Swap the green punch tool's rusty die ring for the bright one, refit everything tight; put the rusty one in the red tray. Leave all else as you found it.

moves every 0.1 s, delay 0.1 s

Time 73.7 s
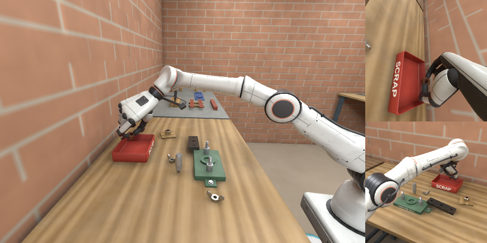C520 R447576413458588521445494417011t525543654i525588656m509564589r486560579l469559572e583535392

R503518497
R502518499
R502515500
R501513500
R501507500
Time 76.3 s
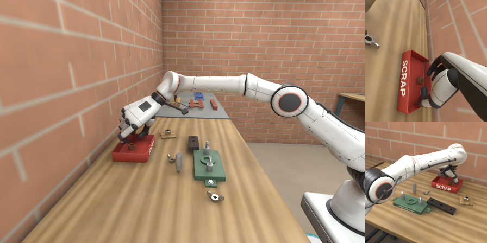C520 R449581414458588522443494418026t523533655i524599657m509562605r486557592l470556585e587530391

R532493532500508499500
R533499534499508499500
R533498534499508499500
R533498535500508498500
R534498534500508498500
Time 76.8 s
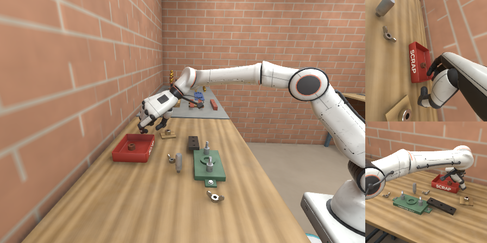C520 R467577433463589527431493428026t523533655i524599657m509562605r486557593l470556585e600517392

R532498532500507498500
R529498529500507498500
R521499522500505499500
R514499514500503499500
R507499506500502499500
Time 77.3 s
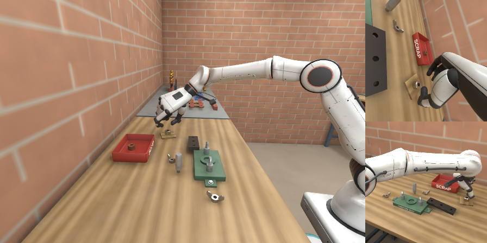C520 R482577448468589531423494437026t523533655i524599657m509562605r486557593l470556585e609510394

hold
R501499500
hold
R500500500
R498504502
R496510504
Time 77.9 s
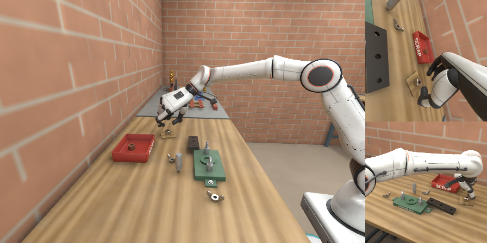C520 R483577449469590531422494438026t523533655i524599657m509562605r486557593l470556585e610510394

R497515503
R499517501
R501515499500500500500
R501512499
R501507499
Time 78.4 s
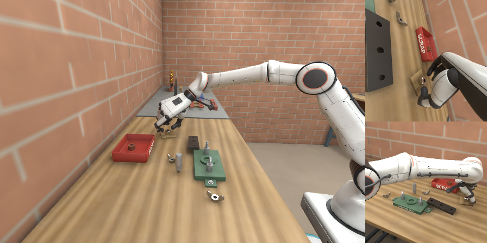C520 R481585450469590531422495438026t523533655i524599657m509562605r486557593l470556585e608512396

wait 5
R501499499
hold
hold
hold
Rt501506500i500495500
hold
Rt501506500i501495500
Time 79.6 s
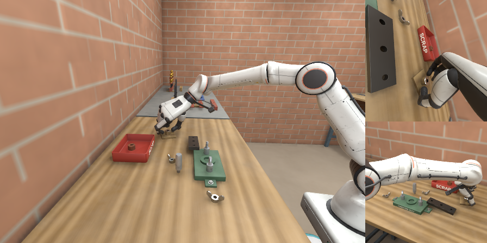C520 R481587450469590531422495438025t524534655i524599657m509562605r486557593l470556585e608512396

Ri501495500
Ri501495500
Rt500501500i500495500
Rt500502500i500495500
Rt500503500i500495500
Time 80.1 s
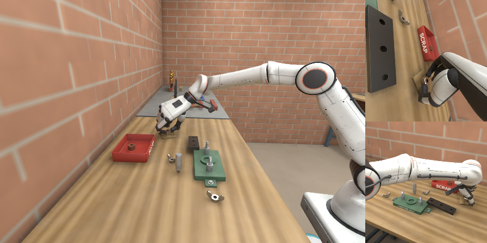C520 R481587450469590531422495438014t524541655i525590657m509562605r486557593l470556585e608512396

Rt500500499i500498499
Rt500504498i501495497m500500497r500500498l500500497
Rt501509496i502491495m500499495r500500496l501500496
Rt501511496i502491495r500500496
R501494500t501512496i502490496m500500495r500500496l501501496
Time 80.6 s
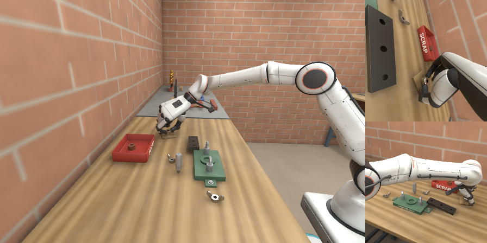C520 R481587450469590531422495438012t524541654i525587656m509562603r486557591l470556582e608513396

R501485500m500500495r500500496l501501496
R502474498r500500496
R503464495m500500496r500501496l500501497
R510464486m500500496r499501496l500501497
R520474472
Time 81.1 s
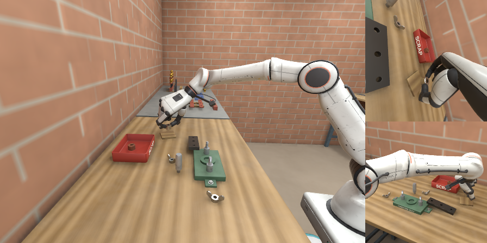C520 R482577449469590531422494438010t524542654i526587656m509561596r487557585l470557577e609511395

R527484460m500501496r499501497l500501497
R529492457
R530497457
R531500455t502511496m500502498r500502498l500501499
R530499457
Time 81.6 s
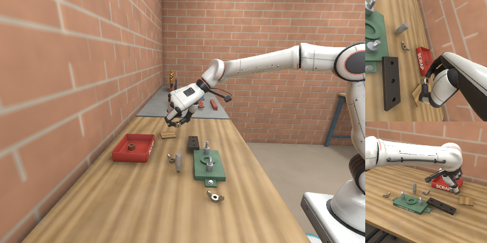C520 R495570430468589531422494438011t524543654i526587656m509562591r486558581l469558573e626499381

R530499457
R530499457r500502499
R530499457
R530499457
R530500456
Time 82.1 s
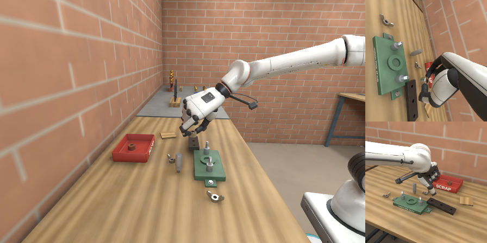C520 R510570406468589532422494438012t525543654i526587656m509564589r486561579l469559573e646493367

R527507461
R522517469
R515523480
R506521491
R501514498
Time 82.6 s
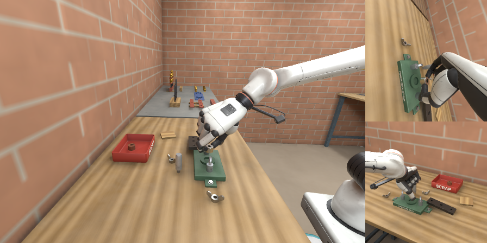C520 R523576387469590532422495438012t525543654i526587656m509564589r486561579l469559573e661493361

R500506501
hold
R501499501
hold
R500500500
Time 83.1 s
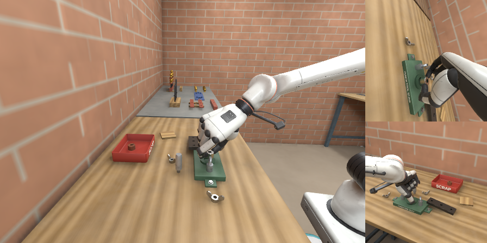C520 R523580387469590531422495438012t525543654i526587656m509564589r486561579l469559573e660493361

R498500500
R498502501
R499504501
R501505500
R501505500
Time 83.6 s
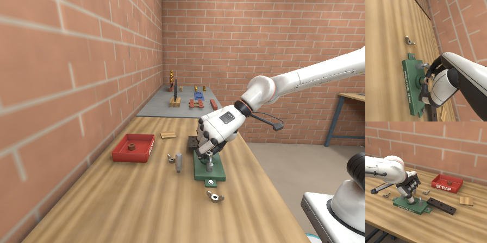C520 R522582387469590531422495438012t525543654i526587656m509564589r486561579l469559573e659493362

R501505500
R500505500
R501504500
R501499500
hold
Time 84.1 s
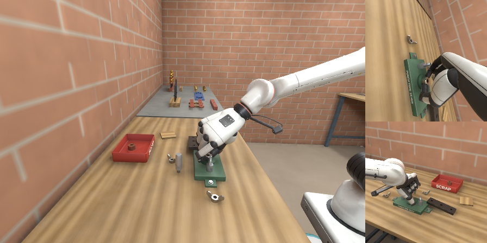C520 R522584387469590531422495438011t524543654i526587656m509564589r486561579l469559573e658493362

hold
hold
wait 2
Rt502508497i501492497
Rt500503499i500497499
Rt500499500i500501500
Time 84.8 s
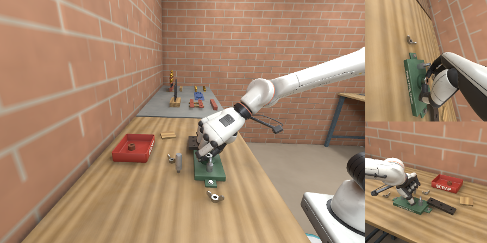C520 R522583387469590531422495438012t524543654i525588656m509564589r486561579l469559573e658493362

Rt500499500
Rt500498500i500501500
Rt500498500i500502500
Rt499494500i499507500m500499502r500499502l500499502
Rt499492501i499510500m500499508l500500504
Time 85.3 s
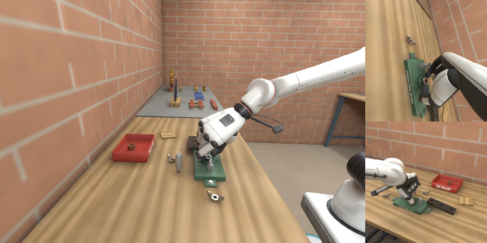C520 R522583387469590531422495438015t524540654i525590657m509564589r486561579l469559573e659493362

Rt500495500m500497511r500497508l500499505
Rt500498500i499504500m500498511r500498505l502496506
Rm499500508r500496506l501497507
Rm499501505r500497505
R501498500
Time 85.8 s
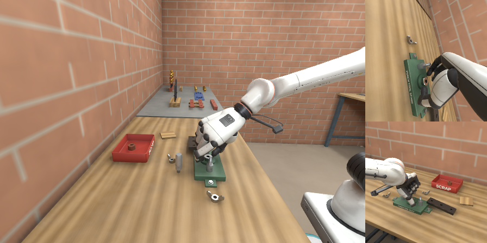C520 R522583387469590531422495438025t524534654i524599657m509561602r486558587l470556580e659493362

R501491501r500500503l501500502
R500483502499501500500m500500501r500501502l501500502
R498476508496504498500r500501502
R495472515493508497500r500501502
R494471520492510496500
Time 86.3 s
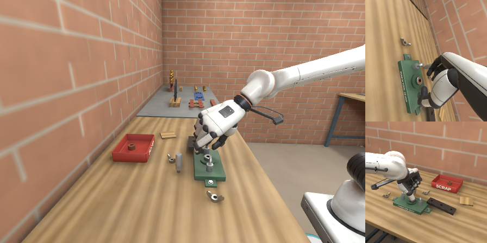C520 R522575389472592529419493441026t524534654i524599657m508562605r486556592l470556585e659493362

R494473520492509496500
R495478516494507497500
R498486511496505498500
R499493505
hold
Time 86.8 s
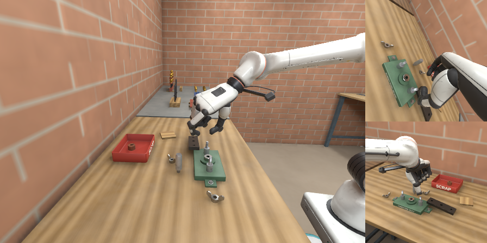C520 R520565397480596521412492453026t524534654i524599657m508562605r486557593l470556585e654493363

hold
hold
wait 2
R501500500t500497505i500505507m500500506
Rt500484517i501521519m499504529
Rt501471522i506538521m498534560
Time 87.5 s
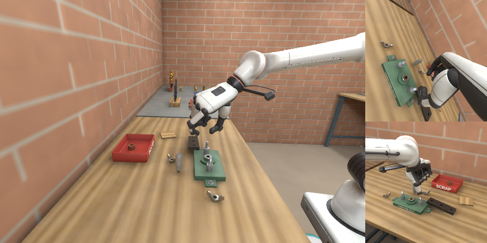C520 R520565397480596521412492453029t524532657i523603661m508562609r486557593l470556585e654493363

Rt500462516i508540511m500567562
Rt500466505i508522503m502580541
Rt497479499i505507500
Ri503504499m501527501
Rt498497499
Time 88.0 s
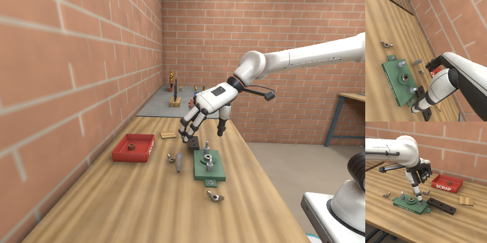C520 R520565397480596521412492453136t522486676i533645678m509644678r486557593l470556585e654493363

hold
Rm500501500
R500499500500501500500t500508501i500501499m500497500
R499500504498502500500t500513501i500496499m500491500
R498502508497504499500t500516501i500492499m500487500
R497505515494507497500t500514500m500487500
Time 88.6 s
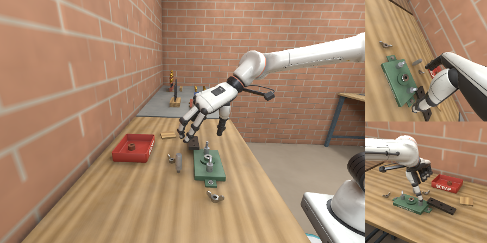C520 R520564397480596521412492454134t522489676i533641679m509647678r486557593l470556585e654493364

R495506519492510496500t500514500i501492499m500487500
R494507522491511496500t500514500i501489500m500488500
R494508523491511496500t500516500i500488500m500488500
R493508524491512496500t500513500i500488500m500488500
R493508523491512496500t500510500i500488500m500488500
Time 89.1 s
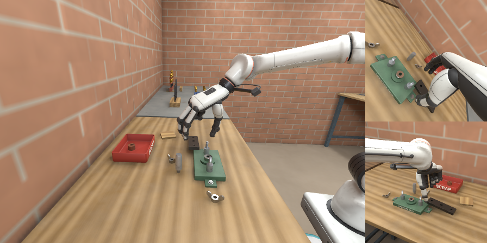C520 R517568407489599508404492472089t522514676i534625678m509625678r486557593l470556585e645493368

R494508524491512496500t500508500i500488500m500488500
R494508524491512496500t500501500i500488500m500489500
R495507523492511497500t500501500i500495500m500495500
R495507521492510497500t500501500i500496500m500496500
R497505515494508498500t500503500i500499500m500499500l500500499
